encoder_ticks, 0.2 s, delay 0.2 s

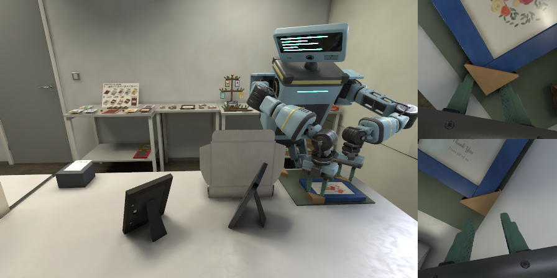R joints 118 22 -117 67 103 -67 -89, 608 -179 67, -2 1 -100, 75 66 -1, 40. L joints 98 23 -97 101 68 -75 33, 455 49 23, 6 -7 -100, -74 -67 0, 40. Torso joints 412. Base. Camera 1326 -647 536, -94 7 -32, 8 100 0
3387,2296,722,2810,3223,1282,1031,40,3167,2311,947,3193,2827,1190,2426,40,412,0,0,2048

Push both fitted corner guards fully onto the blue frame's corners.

3377,2295,729,2797,3228,1282,1015,40,3168,2311,947,3193,2827,1190,2426,40,412,0,0,2048
